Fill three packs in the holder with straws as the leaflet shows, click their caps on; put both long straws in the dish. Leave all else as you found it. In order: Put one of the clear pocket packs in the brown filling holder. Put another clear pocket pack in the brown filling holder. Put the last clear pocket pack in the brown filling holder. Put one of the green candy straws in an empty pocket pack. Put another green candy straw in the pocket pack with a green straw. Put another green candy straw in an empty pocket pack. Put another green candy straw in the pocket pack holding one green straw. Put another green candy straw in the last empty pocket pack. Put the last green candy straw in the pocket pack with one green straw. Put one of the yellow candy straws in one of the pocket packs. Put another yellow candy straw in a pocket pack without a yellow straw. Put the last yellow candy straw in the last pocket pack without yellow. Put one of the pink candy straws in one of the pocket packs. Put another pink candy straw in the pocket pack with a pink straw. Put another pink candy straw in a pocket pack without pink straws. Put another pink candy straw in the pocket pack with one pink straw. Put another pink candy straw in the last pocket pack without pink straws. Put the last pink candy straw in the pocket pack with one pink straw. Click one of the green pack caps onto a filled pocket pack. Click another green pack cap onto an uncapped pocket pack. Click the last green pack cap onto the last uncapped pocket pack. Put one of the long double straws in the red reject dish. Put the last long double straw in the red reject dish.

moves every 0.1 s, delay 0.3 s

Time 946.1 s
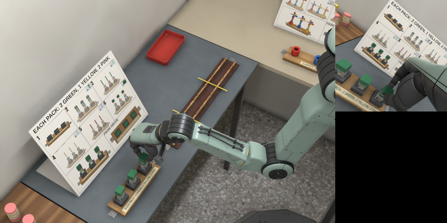C551 R482837474499600502417498555006t520538648i521573650m508554576r487551567e588819457

hold
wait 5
R500503499t503517495i503483494m500499501r500500501
R500506500t504526491i505474490
R500508500t504527490i505473489
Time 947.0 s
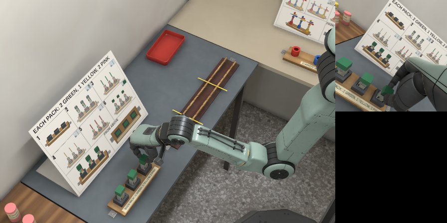C551 R482839474499600502417498555006t520538648i521573650m508554576r487551567e588819457

R500511499m500501500
R499514498t502526491m500501499r500500499
R499515497
R499515497
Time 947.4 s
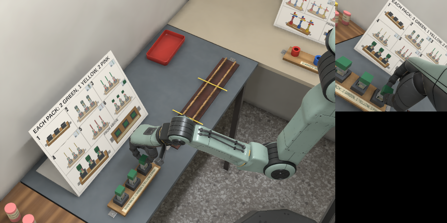C551 R482839475498600502417497556004t522539648i529572650m508553577r487551568e589819457

hold
hold
R498510497
R498506497
R499501497
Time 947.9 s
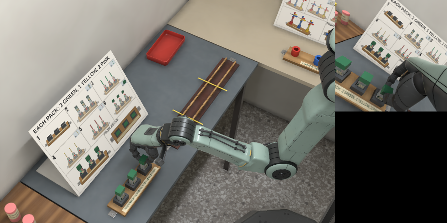C551 R483840475497600502417497556005t522539648i530571650m508554576r487551567e589819457

R499496497
R499493497
R499490497
R499491498
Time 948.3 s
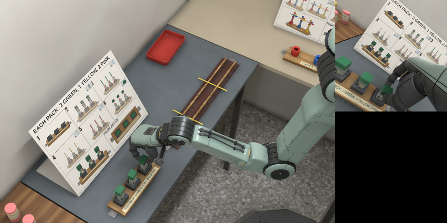C551 R483839475499600502417498556005t522539648i531572650m508554576r487551567e589819457

hold
hold
R499492499499501501500t500524491i495477490
R500489500499503501500t500520493i494481492
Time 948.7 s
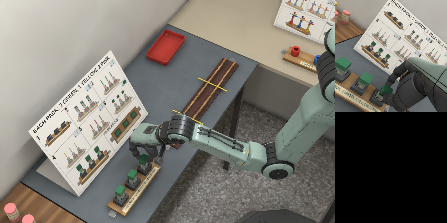C551 R483838475500600502417499556005t522539648i531572650m508554576r487551567e588819457

R501490501500504501500t501517495i495483494
R502494502500504500500t505514496i499485495
Rt505513496i501486495
R500499501t504512497i502486496
